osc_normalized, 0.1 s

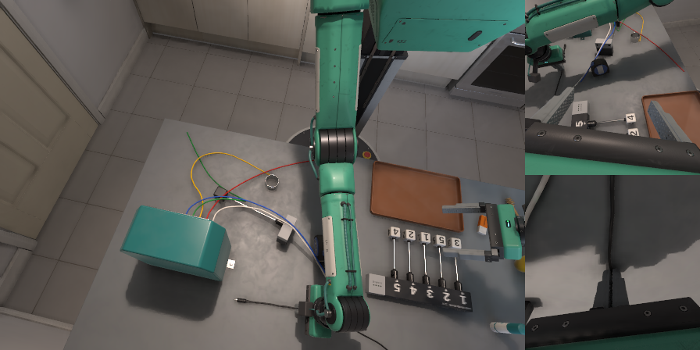R 685 -279 800, -4 -33 -94, 99 -11 -1, 2. L 520 46 1008, -17 -79 -59, -90 37 -24, 110. Base. Camera 691 -404 1662, -42 3 -91, 0 100 3

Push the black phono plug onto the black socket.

[0.000, 0.000, 0.000, 0.000, 0.000, 0.000, 1.00, 0.000, 0.000, 0.000, 0.000, 0.000, 0.000, -1.00, 0.000, 0.000, 0.000]
